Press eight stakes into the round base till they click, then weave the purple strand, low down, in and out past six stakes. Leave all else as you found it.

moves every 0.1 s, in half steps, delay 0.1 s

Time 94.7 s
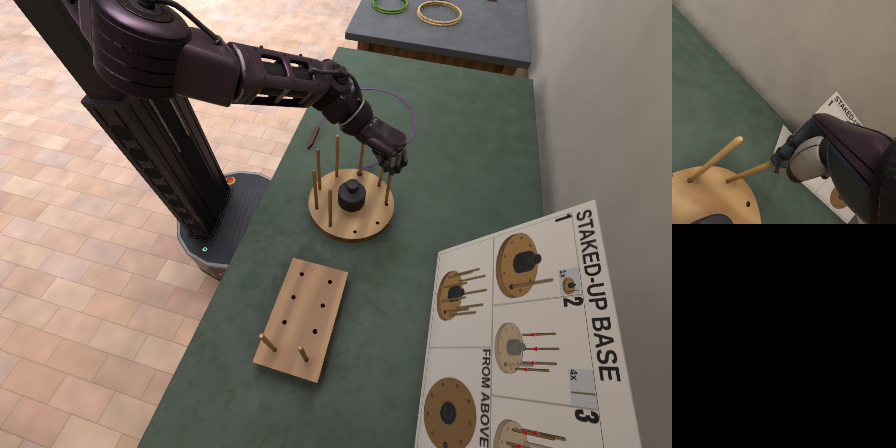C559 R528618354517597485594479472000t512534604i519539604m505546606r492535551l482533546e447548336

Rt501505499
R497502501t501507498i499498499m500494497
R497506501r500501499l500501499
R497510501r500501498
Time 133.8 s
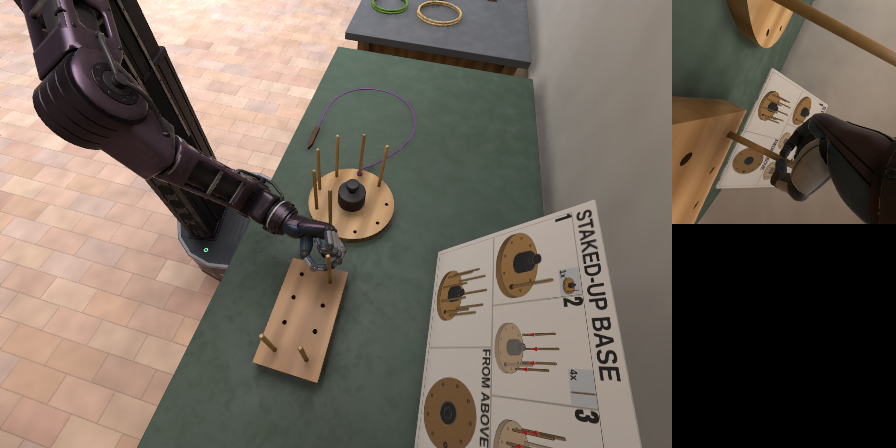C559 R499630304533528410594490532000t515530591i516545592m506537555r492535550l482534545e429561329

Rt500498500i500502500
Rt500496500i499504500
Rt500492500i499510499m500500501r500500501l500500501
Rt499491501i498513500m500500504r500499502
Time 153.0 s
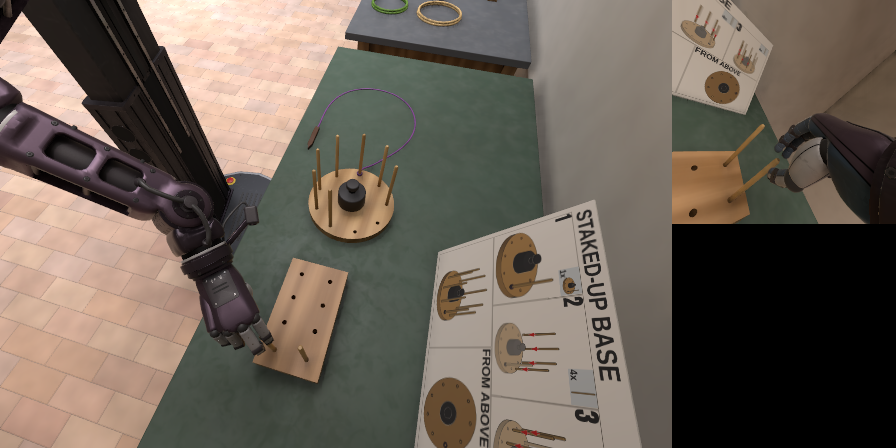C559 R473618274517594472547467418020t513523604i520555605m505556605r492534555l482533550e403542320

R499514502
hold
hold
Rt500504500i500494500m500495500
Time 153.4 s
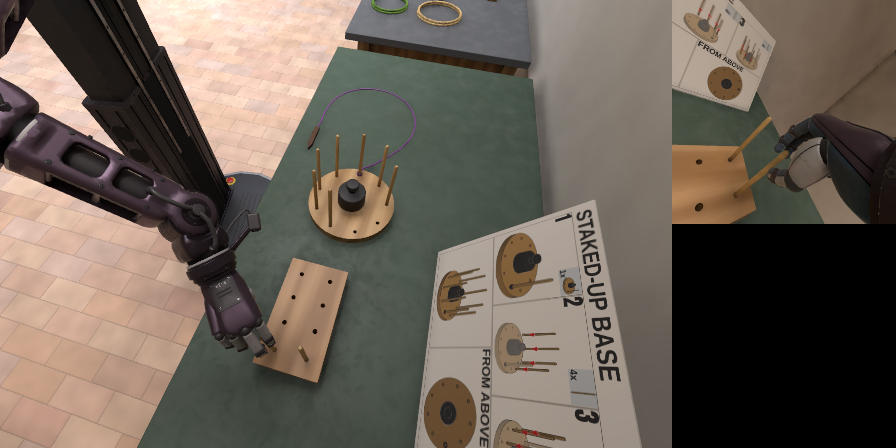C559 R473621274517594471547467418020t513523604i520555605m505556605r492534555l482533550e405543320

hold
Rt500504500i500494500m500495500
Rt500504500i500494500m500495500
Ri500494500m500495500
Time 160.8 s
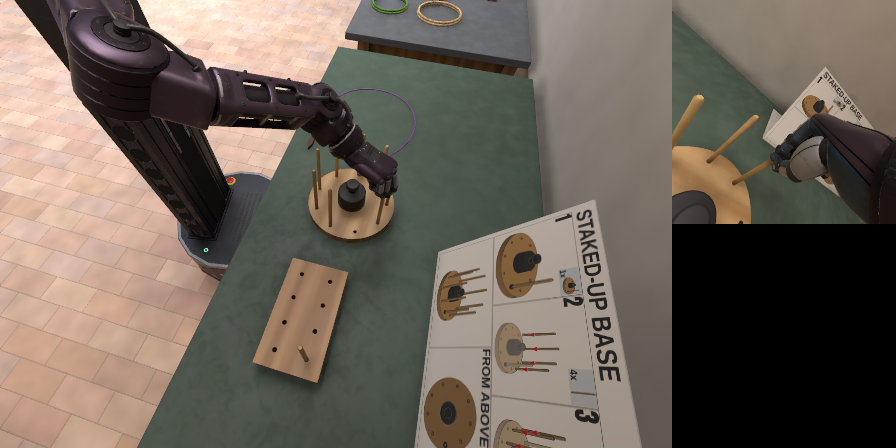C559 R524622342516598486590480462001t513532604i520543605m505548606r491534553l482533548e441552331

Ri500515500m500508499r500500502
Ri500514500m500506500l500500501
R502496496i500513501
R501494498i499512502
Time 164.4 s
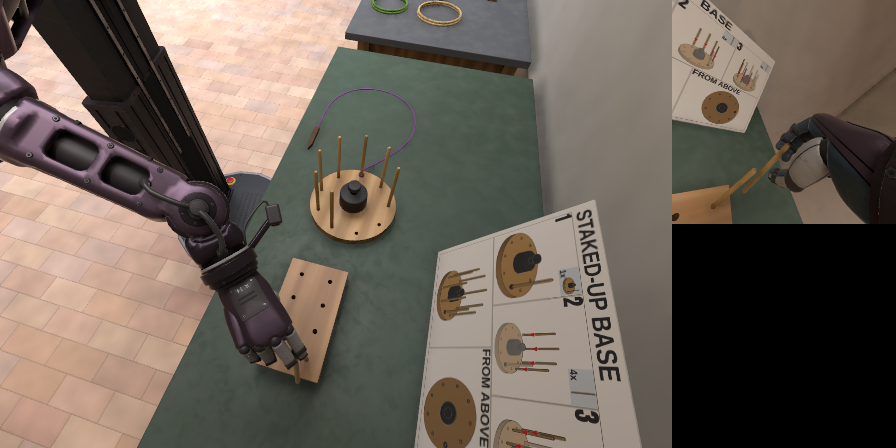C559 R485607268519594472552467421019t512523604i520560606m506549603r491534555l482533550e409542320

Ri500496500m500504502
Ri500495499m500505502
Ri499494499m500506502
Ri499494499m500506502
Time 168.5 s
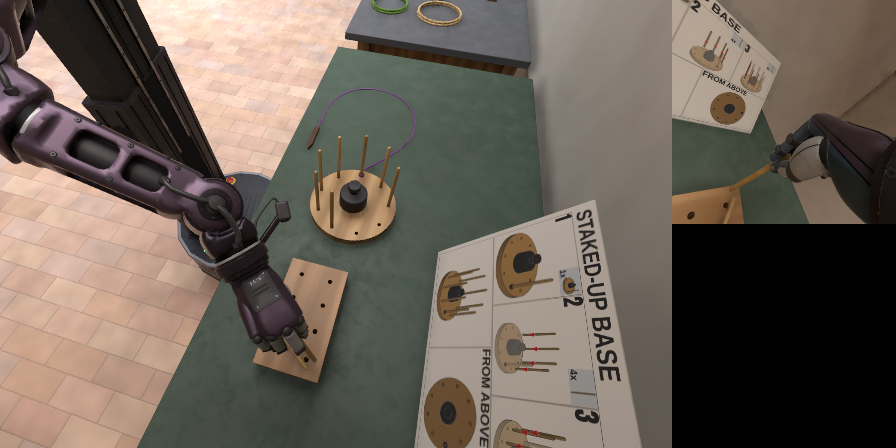C559 R489609273519594473554467422000t513532605i520541605m505547605r491534553l482533548e411542320

R554498599501478503500
R556502600503478503500
R553502598503478503500
R554502601504478502500e537502506
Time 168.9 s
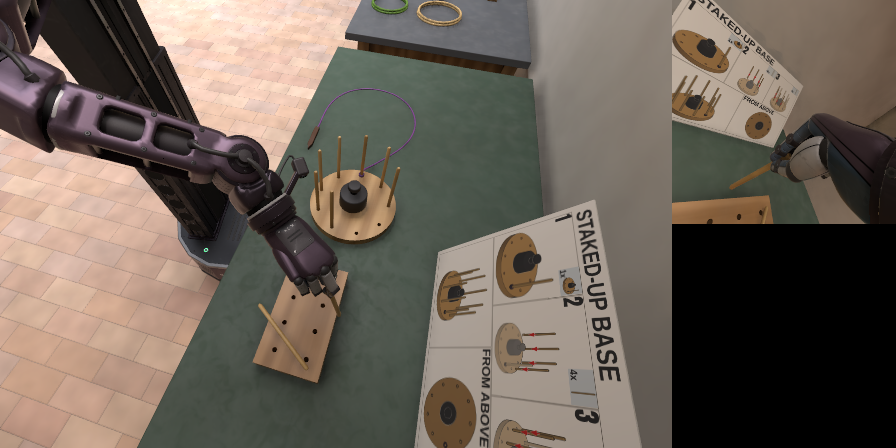C559 R500608294521595478567469432000t513532605i520540605m505547605r491534552l482534547e415543321

R554502601504478502500t499504499r500500499
R554502599502476501500
R553502598501476503500
R552502600503478503500
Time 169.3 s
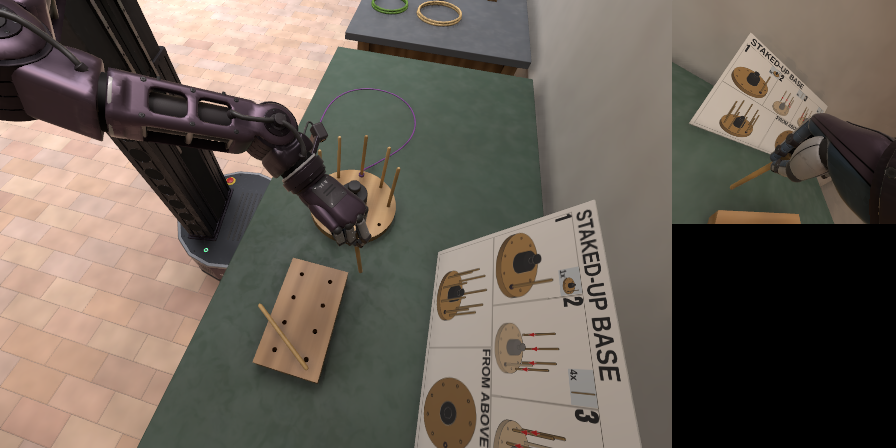C559 R510608312523596482576471442000t513532605i520540605m505547605r491534552l482534547e422544322

R551502597503478503500
R549502592504478502500e553502519
R544504583502480501500e552502521
R533508563502486501500e540506518
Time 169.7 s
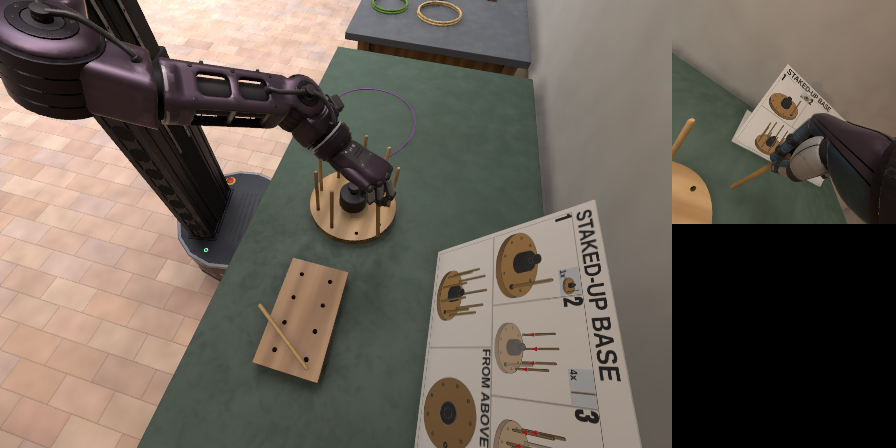C559 R522609333524596488585473455000t513532605i520540605m505547605r492534551l482534547e434546327

R521516542502492501500e527512514
R510522522e513516510
R502522510500498500500e506516507
R498516504e501510503
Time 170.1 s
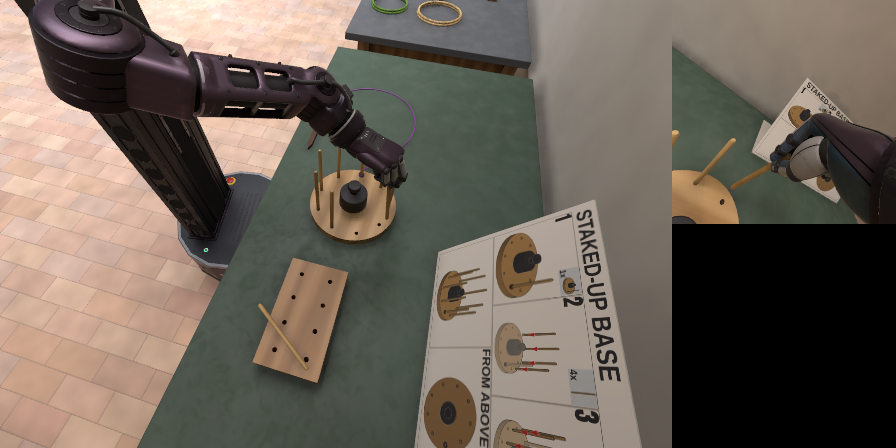C559 R526612341524597490588474459000t513532605i520540605m505547605r492534551l482534547e438548329

Rt498503498i499498499e500504500
R499498502
hold
hold
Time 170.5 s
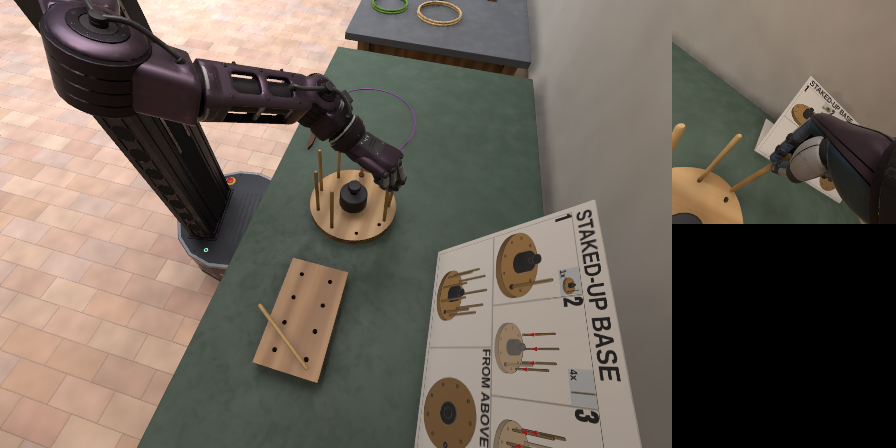C559 R526614341524597490588474460000t512532604i520539604m505547605r492534551l482534547e439549329

hold
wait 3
Rt500504499
hold
R499502502
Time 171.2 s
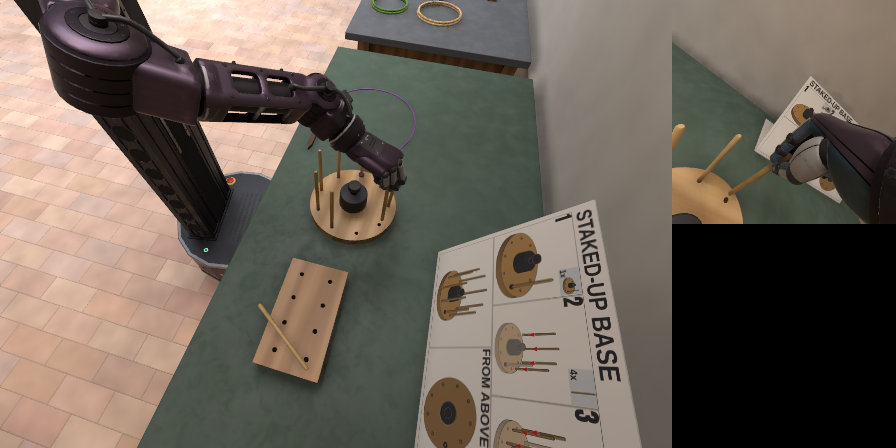C559 R526614341524597490588474460000t511532604i520539604m505547605r492534551l482534547e439549329

R497506501
R495508502
R494510499
R494510499
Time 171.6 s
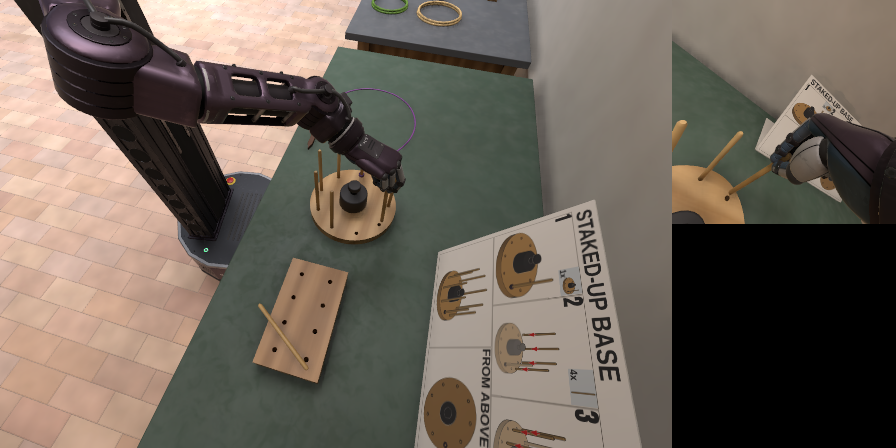C559 R525616341524597490588474460000t511532604i520539604m505547605r492534551l482534547e438550330

R496510500
R497510501
R499510502
R499510502
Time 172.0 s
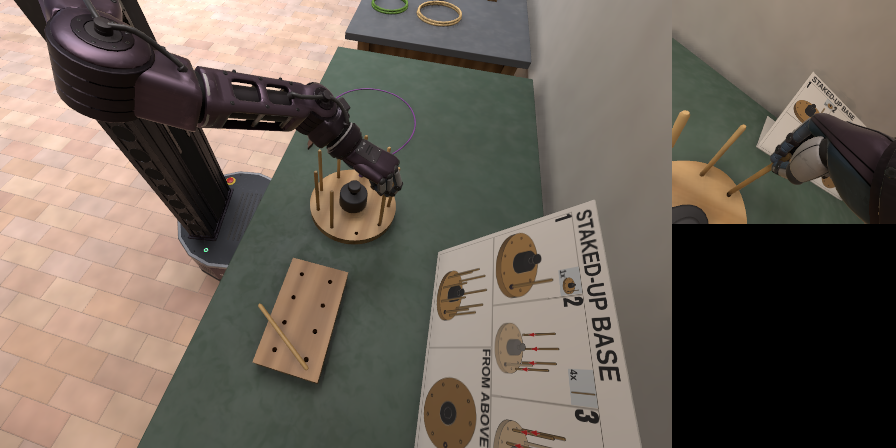C559 R525618340524597490588474460000t511532604i520539604m505547605r492534551l482534547e438551330

R500510504497500501500
R501510507497500503500
R502510510495500502500
R503510508495500502500
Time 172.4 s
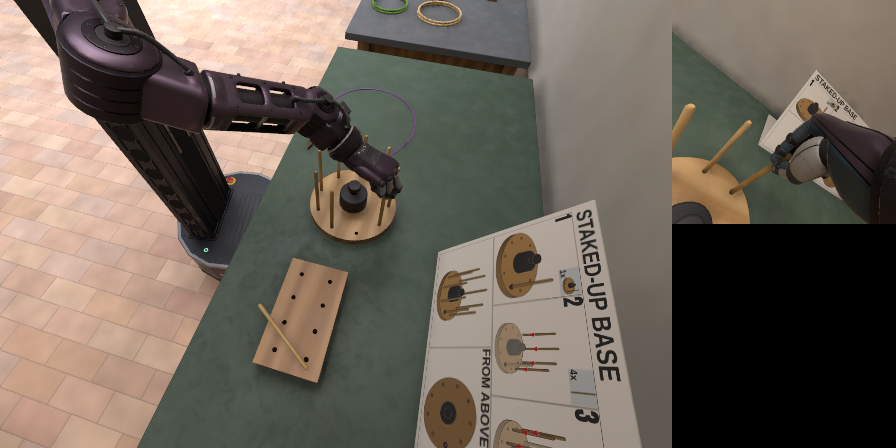C559 R525621341523597488588474461000t511532604i520539604m505547605r492534551l482534547e440552331

R502510505
R500510504
R498510504
R499510502
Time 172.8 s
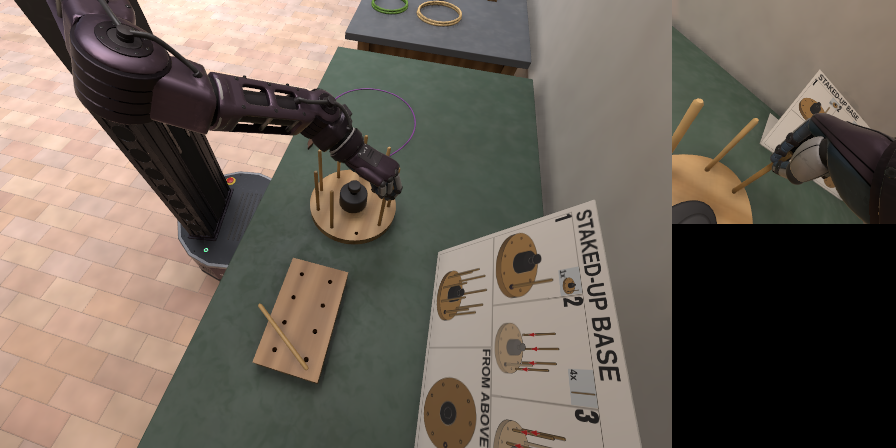C559 R525623342522597487588474461000t511533604i520539604m505546605r492534551l482534547e441553332

Rt502503499m500498499
hold
R499500502
hold
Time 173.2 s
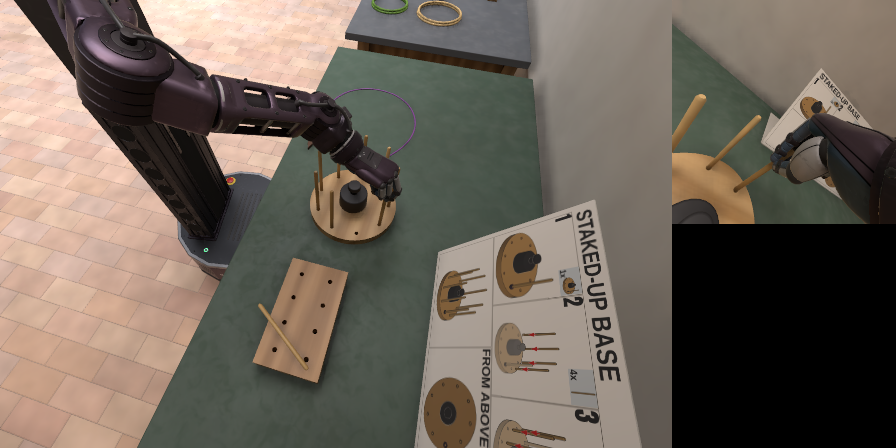C559 R525624342522597487588474461000t512534604i520539604m505546605r492534551l482534547e441554332

Rt501503500
R499504502
R499510502l501500499
R499512502t501504499
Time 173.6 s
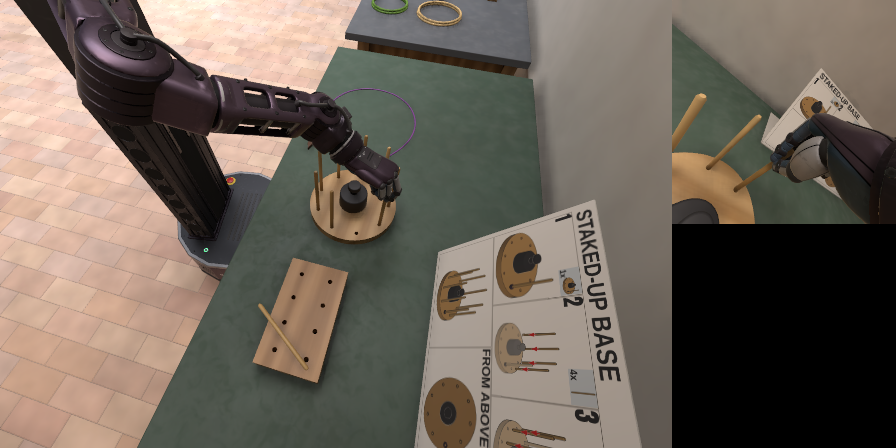C559 R526624342522597487588474461000t512534604i520540605m505547605r492534551l482534547e441554332

Ri499498499m500497499r500501499
Rl500500499
Rr500501499
Rr500500499
R499502502r500500499
Rt502500500i500502501m501500500r500499500
Rt501489501i502512503m501510501r500499502l500500501
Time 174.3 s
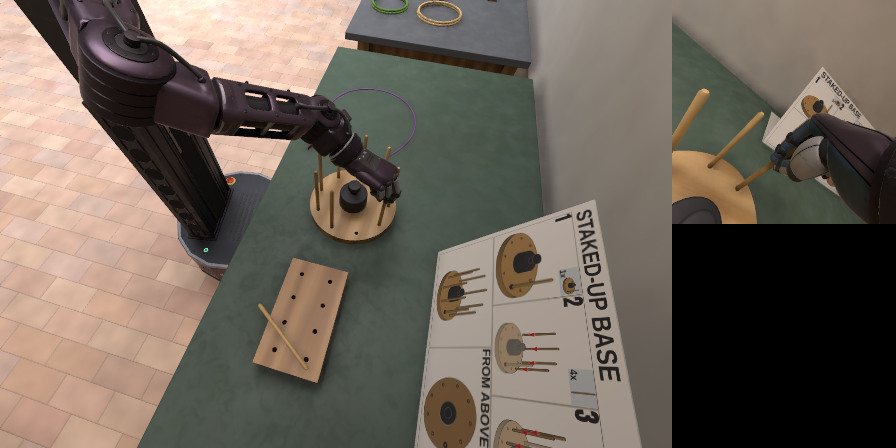C559 R525625341522597487588474461000t511535604i520540604m505547605r492535550l482534545e441555332

Rt501480501i501522502m501517501r500498503
Rt501479500i500524500m500514500r500498503l501498503
Ri499518498m500512499
Rr500500502l501499502
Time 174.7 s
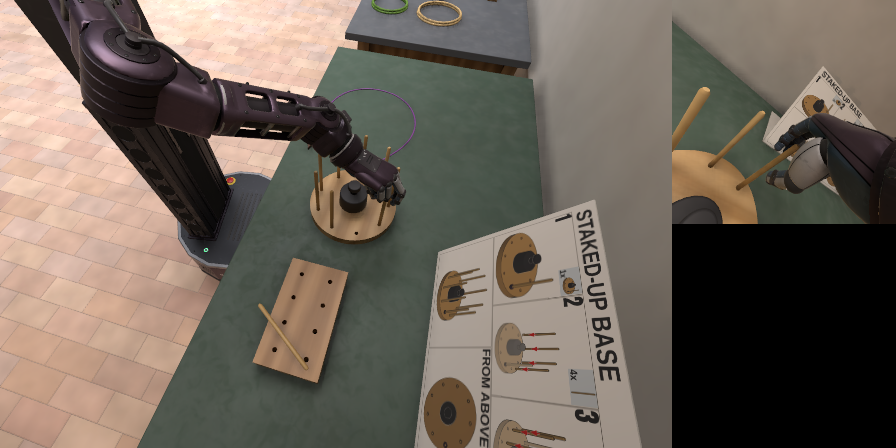C559 R525626341522597487588475461036t513515605i520563606m505563605r492532553l482532548e441555332

Ri500504500l500500501
hold
Rr500501501l500500501
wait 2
R499486502l500501501
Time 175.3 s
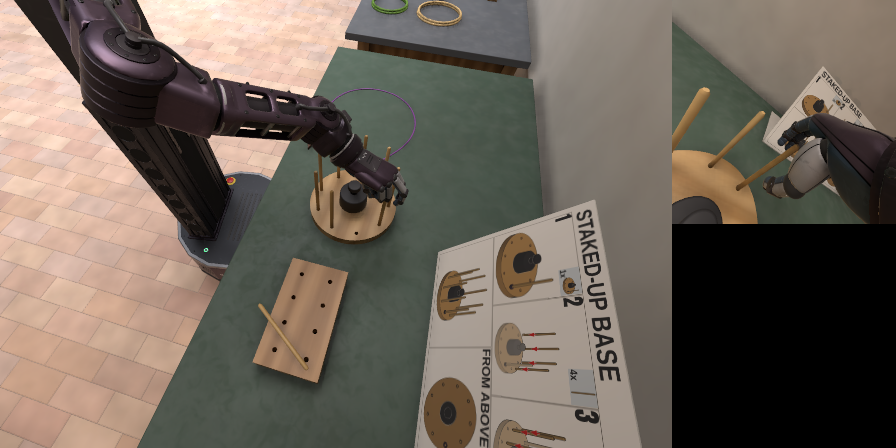C559 R525625341522597487588474461043t513512604i520567606m505567605r492533555l482532549e441555332

R499472502
R499446502e490468487
R496426500e484458482
R485420489e471456476
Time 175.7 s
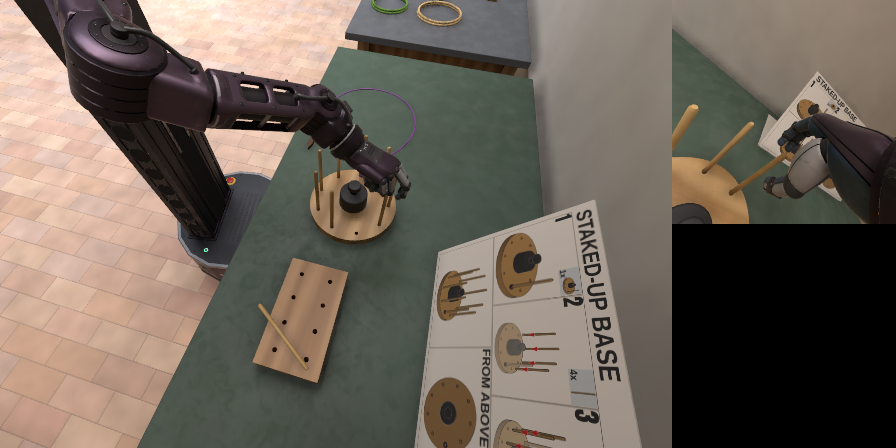C559 R526618341522597487588474461043t513512604i520567606m505567605r492534555l482533550e440552331

R474434475e461460474
R471456472e461474478
R477478479
R487492490
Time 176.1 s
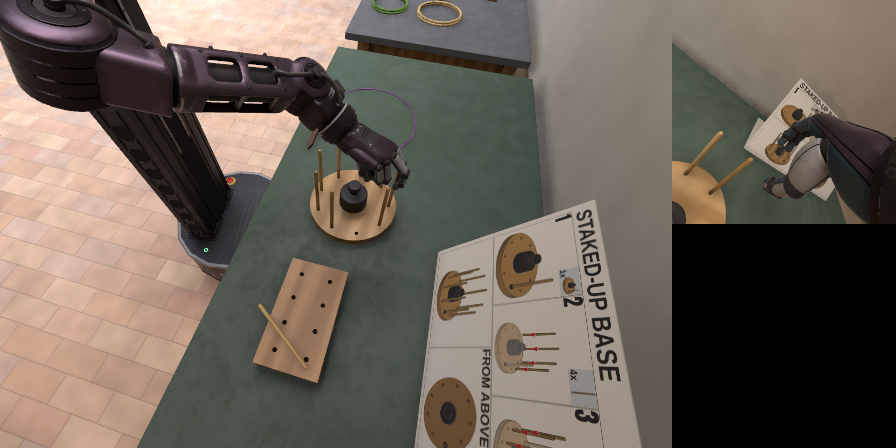C559 R520606336522597487588474461043t513512604i520567606m505567605r492534555l482533550e432544326

hold
hold
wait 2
Rt500499500i500501500m500499500
Rt499495501i498506501m499491497
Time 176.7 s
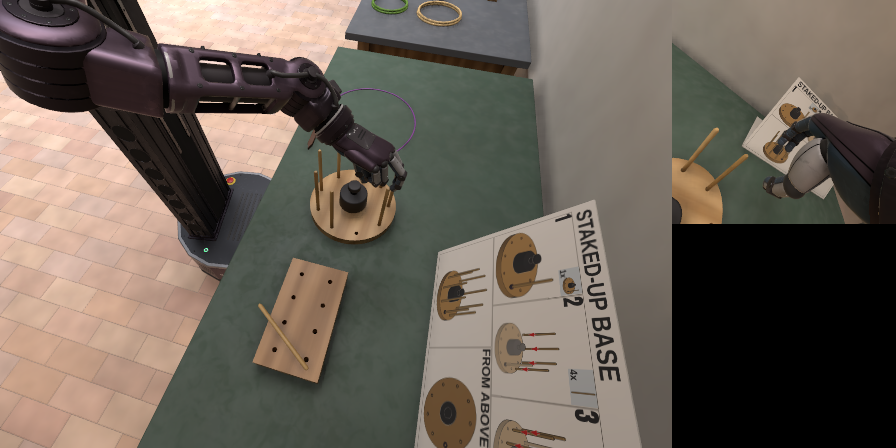C559 R520606336522597487588474461043t513512604i520567606m505567605r492534555l482533550e432544326

Rt500487501i496514500m499476483
Rt500481500i494518499m500472466
Rt500483498i495515497m500481467
Ri496509498m501492477
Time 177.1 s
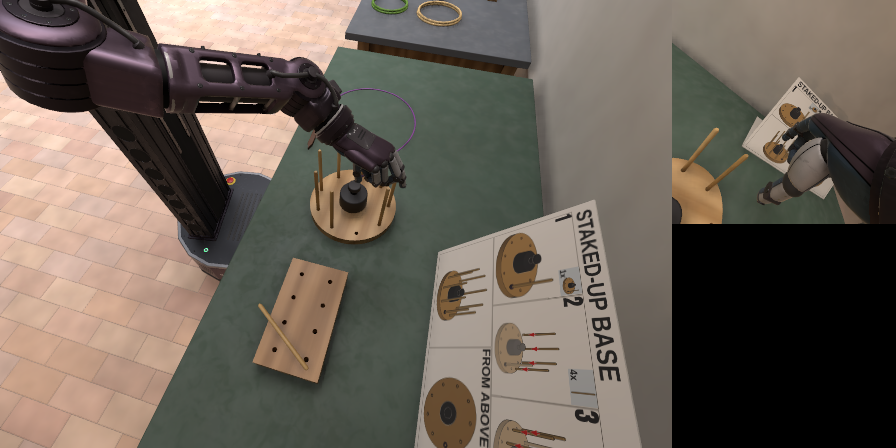C559 R520606336522597487588474461056t513494605i515586605m505538574r492534555l482533550e432544326

Rm501498489
Rm500499494
hold
R496498498500502500500t501508500i500492500
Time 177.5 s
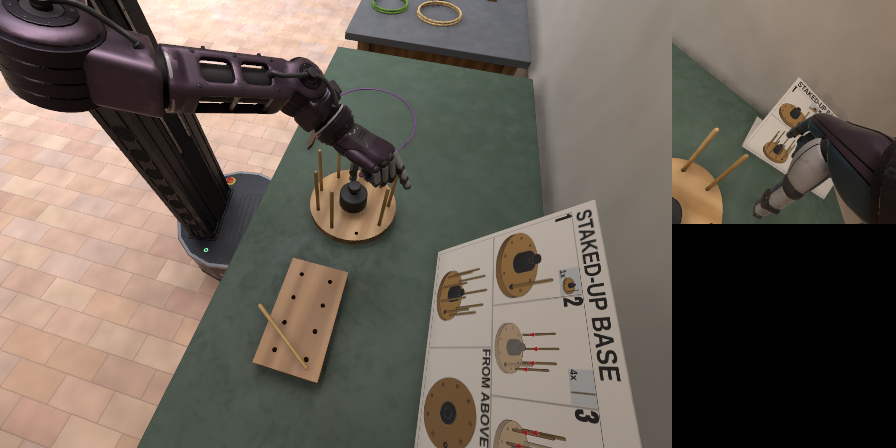C559 R520606336522597487588474461060t512490603i513589604m505536563r492534555l482533550e432544326

R493500497503506499500t501514496i500484493
R484500491505514498500t500516489i500484489
R477502483507522499500t499513488i500488488
R469502477510528498500t500511491i501491493
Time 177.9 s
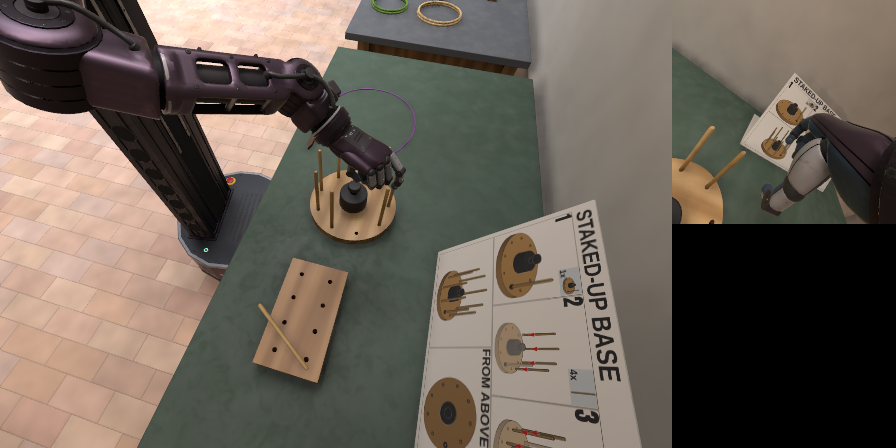C559 R518606333522597488584475452034t513507595i513570594m505536563r492534555l482533550e430544325

R464502473512532497500t501511495i501490497
R460502471512534497500t501509498i501490499
R460504471512534497500t501510499i500495500
R460504471512534497500i501495500
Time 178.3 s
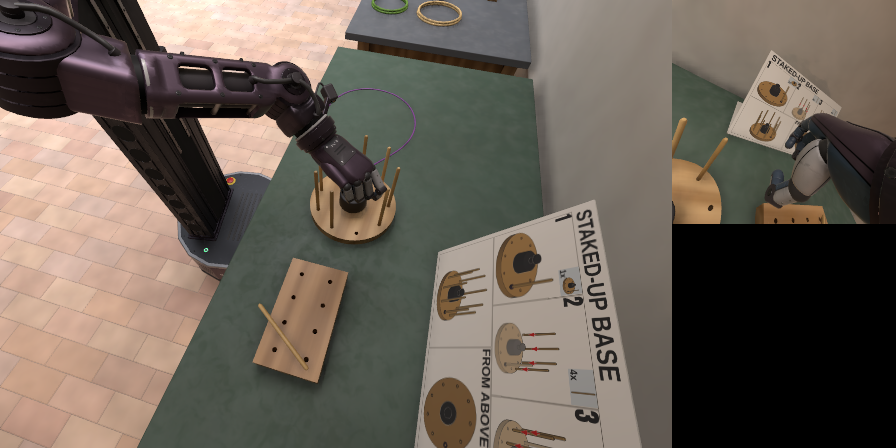C559 R510607328522597492570479432017t514519590i514559591m505536563r492534555l482533550e425544323

R460502471512536497500t500499500i500499499
R460502471512536497500i501496499m500500498r500501498l500500498
R462504472512534497500t501500500i500498500m501500500r500500501l500499500
R460504471513534495500t500503500r500500501l500499500
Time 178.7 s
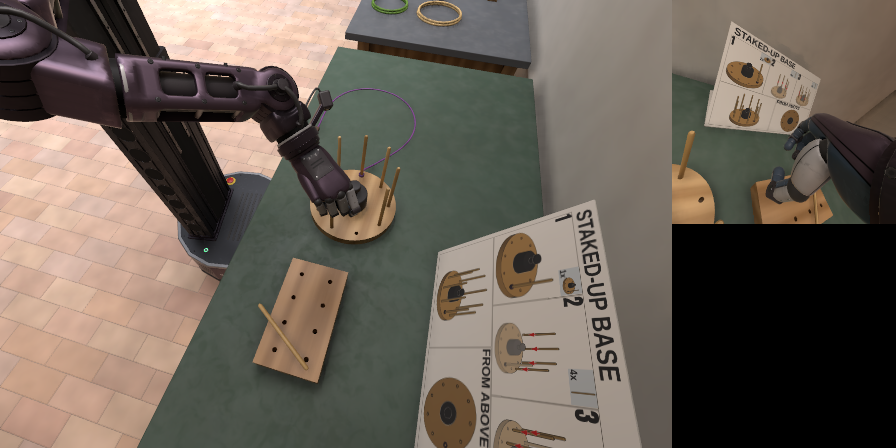C559 R502608321523597495551484415015t514519590i515556591m505536561r492534554l482533549e420544322

R460504471514534498500m500500501l500500501
R462502472514534498500i501497499m500500499r500500499l500501500
R464504473512536497500t500501500i500499500m499500500r499500500
R464506473512536497500t500501499i500498499m500500499r500500499
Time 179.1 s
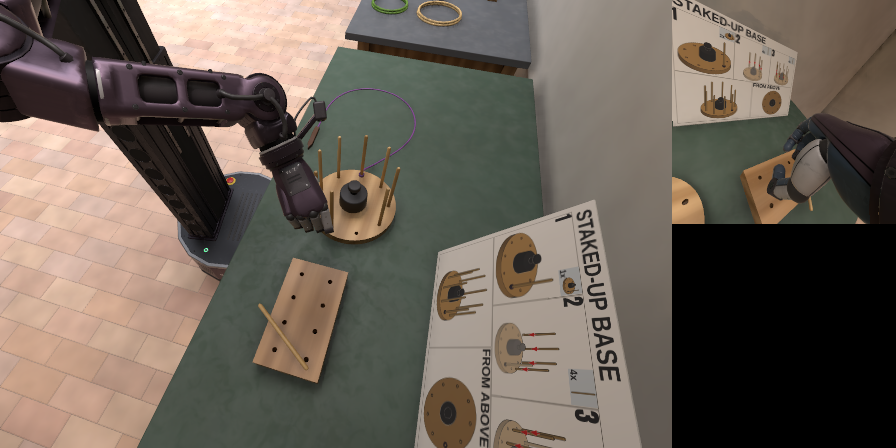C559 R494609315525597499528492404010t514523590i515554591m505536562r492534555l482533550e416543321

R464508473512534497500t500501500i499501501m500500501r500500501
R468508475512534497500i500501501
R469510475512536497500
R469512477512536497500
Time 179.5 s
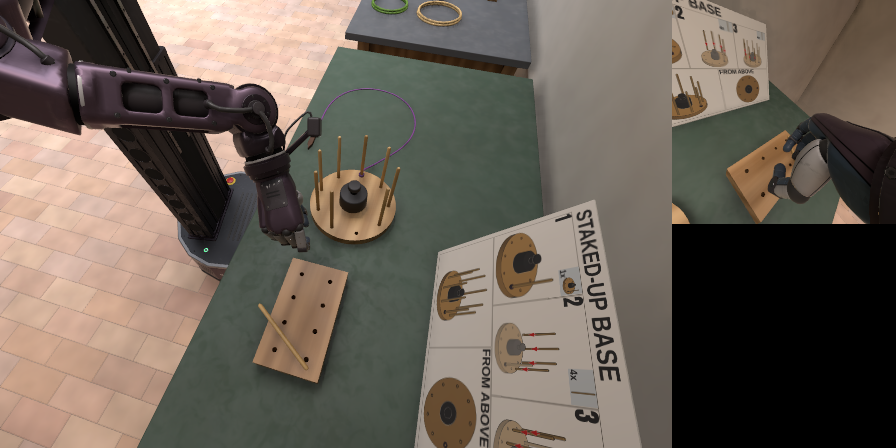C559 R488610310527596501507499400009t514524590i515555592m505536562r492534556l482533550e414543321

R468516475512534497500
R467520472512534497500
R465524471512534497500
R467526472514536498500
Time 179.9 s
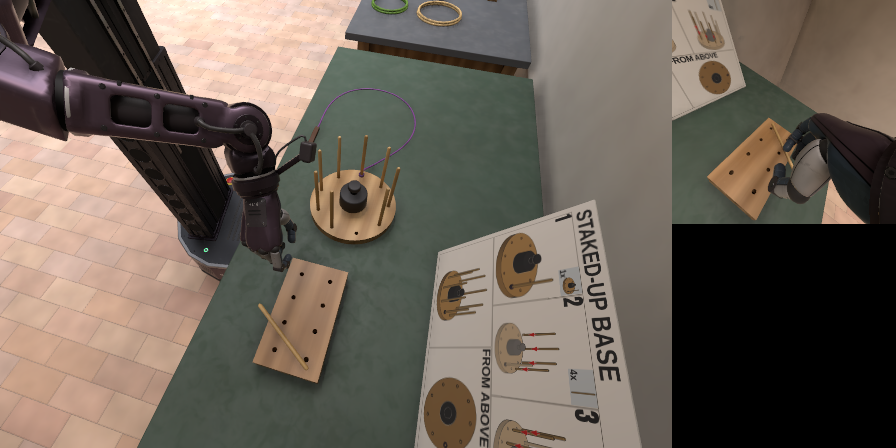C559 R482614305530595503483508402009t514524590i515555592m505536563r492534556l482533550e412543321

R468528473515536496500
R471530476513536495500
R471534476512534497500
R473534477512534497500
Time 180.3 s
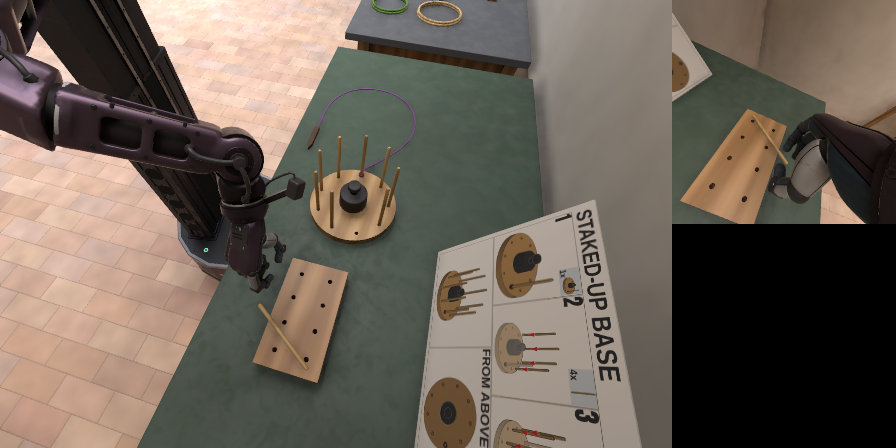C559 R475621298534594504457520412009t514524590i515555592m505536563r492534556l482533550e411544321

R473534477512534497500
R475532478512536497500e513504501
R478532481512534497500
R481530483512532497500
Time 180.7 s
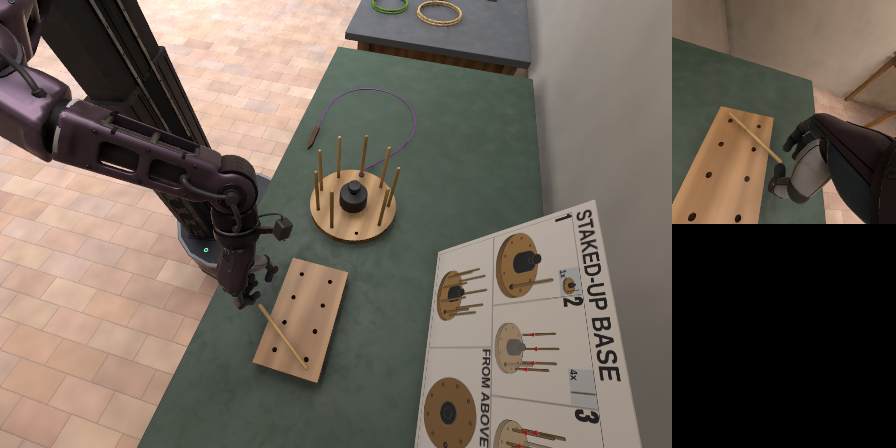C559 R471628294537593504440527425009t514524590i515555592m505536563r492534556l482533550e412545321

R482534486512528499500
R484540486507518499500
R485554489503508499500
R488556492
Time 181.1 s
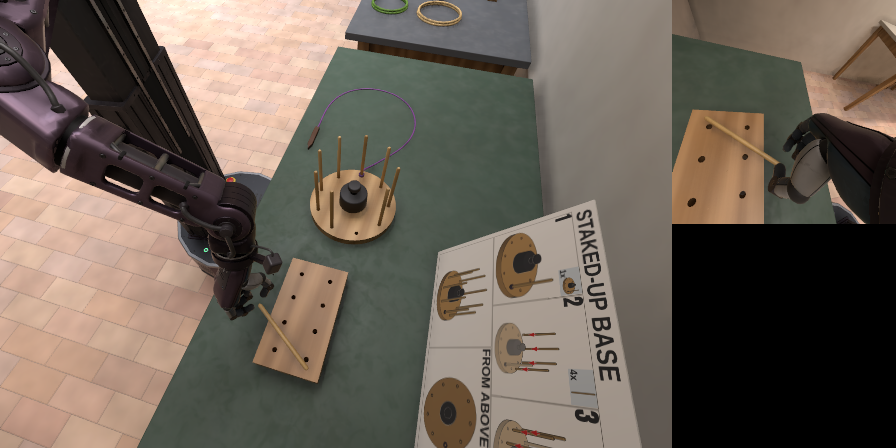C559 R467637290539592504428533439009t514524590i515555592m505536563r492534556l482533550e416549322

R493546497
R496528500
hold
hold
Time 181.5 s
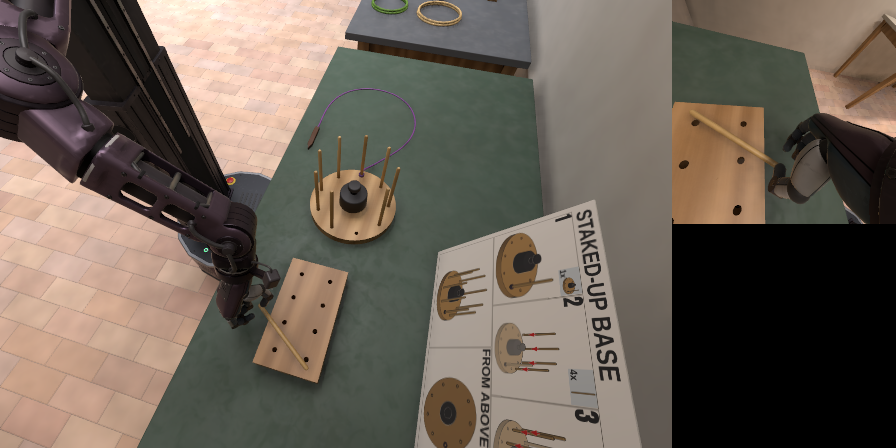C559 R466644289539592504428533439009t514524590i515555592m505536563r492534556l482533550e419552323

hold
R501504503
R505512502
R507518503
R510518502
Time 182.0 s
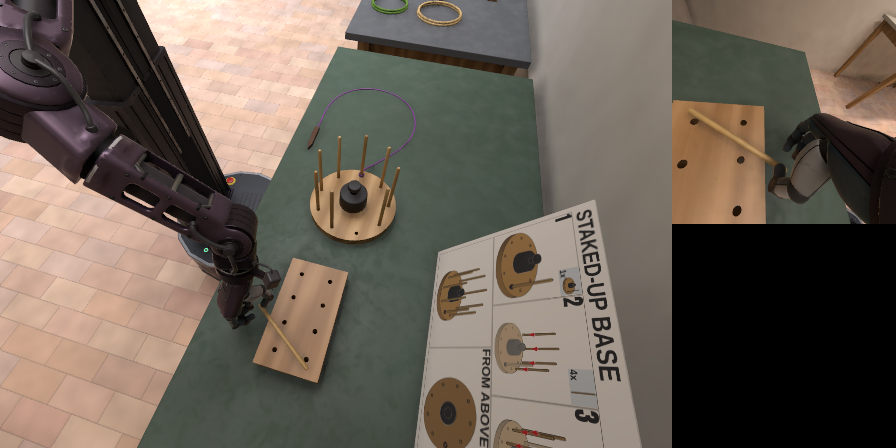C559 R466645289539592504428533439009t514524590i515555592m505536563r492534556l482533550e420553323

R507516503
R505514502
hold
R501502503
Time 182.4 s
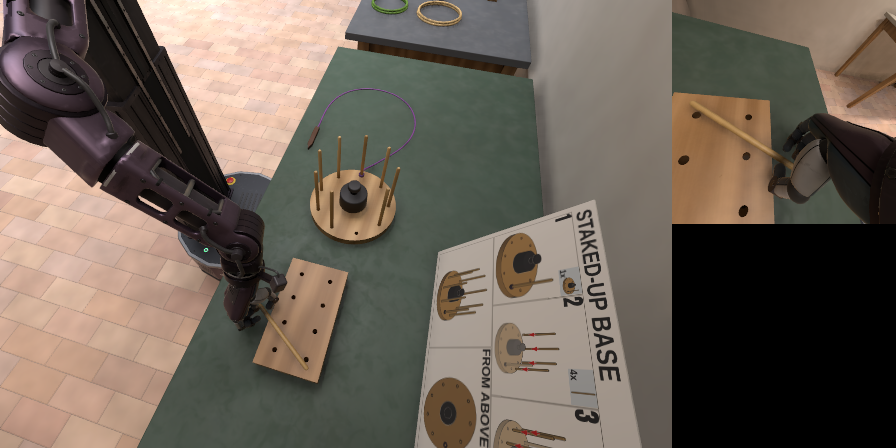C559 R468649289539592504428533439009t514524590i515555592m505536563r492534556l482533550e422556325

hold
Rt500505500i500495500
hold
Ri500495500
Ri501495500
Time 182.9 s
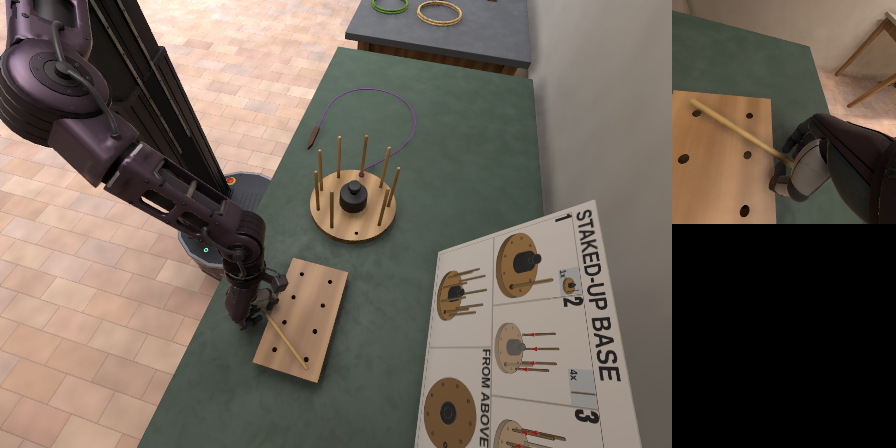C559 R468649290539592504428533439004t514528590i515551592m505536563r492534556l482533550e423556325

Ri501495500
Rt501496500i501495500
Rt500496500i500494499
Rt500501499i500498499m500500499r500500499
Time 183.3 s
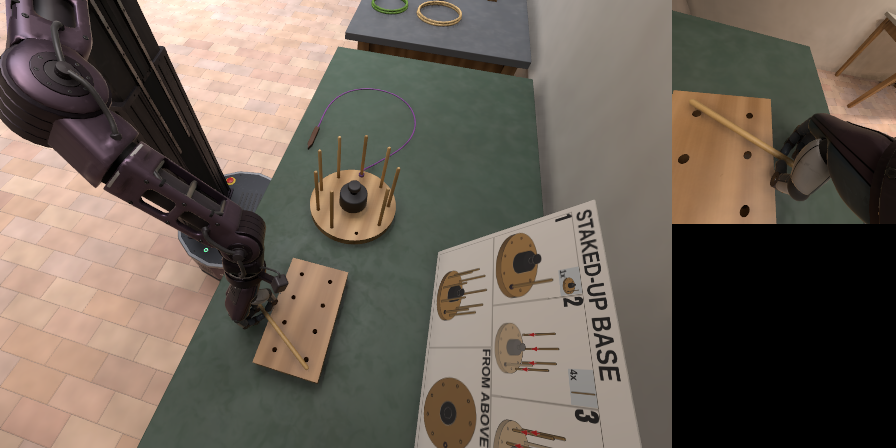C559 R468649290539592504428533439002t515527591i516546592m505536563r492534556l482533550e423556325

Rt500505499i500498498m500500498r500500497l501500498
Rm500500497
R499494502i501497498
R499488502m500500497r500500498l500500498
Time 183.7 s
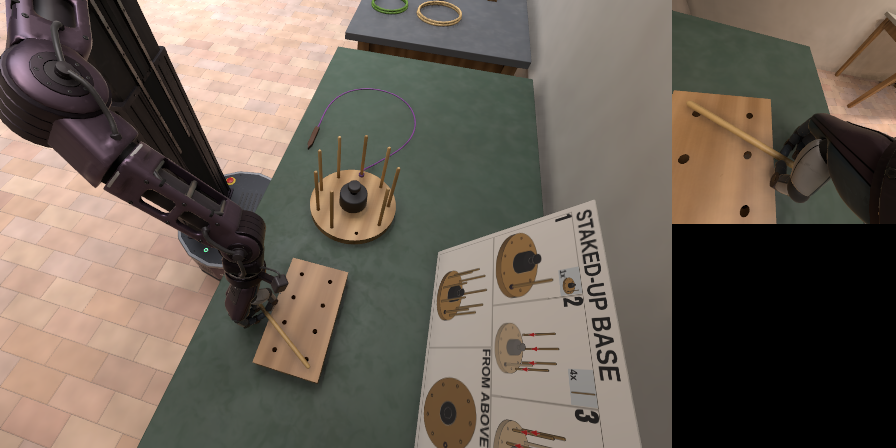C559 R468649290539592504428533439000t514528590i516545591m505536560r492534553l482533548e423556325

R501484503t501503499m500500497r500500498l500500498
R501480503r500500498
R499478502m500500498r500501498l500501498
R499478502
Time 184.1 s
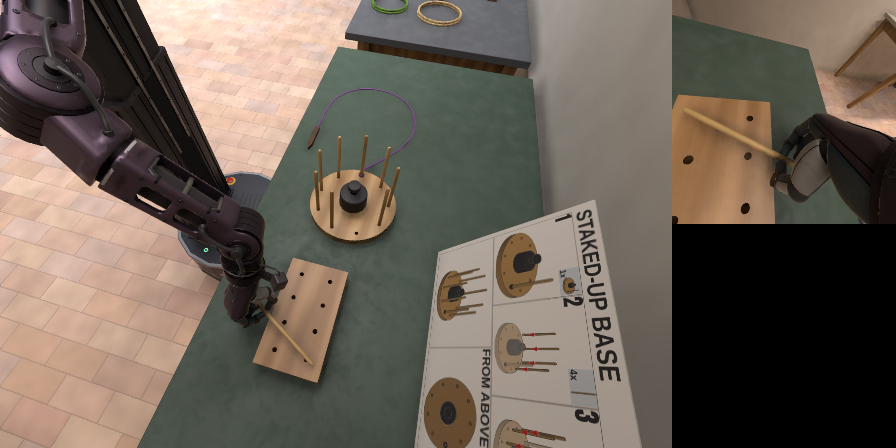C559 R468646290539592504428533438000t515528591i516545591m505536557r492533551l482533546e421554324

R499480502
R501482503
R499484502
hold
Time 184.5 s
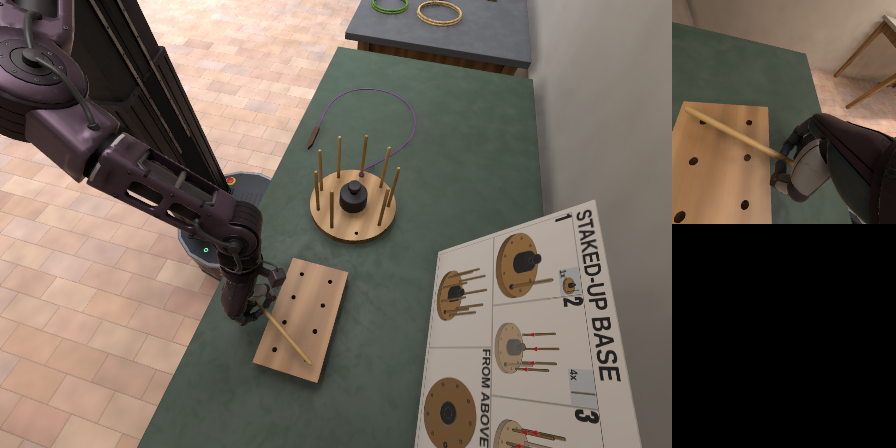C559 R468643289539592504428533439000t515528591i516545591m505536556r492534550l482534545e420552323

hold
hold
R501492503499496502500
R501480503496492505500
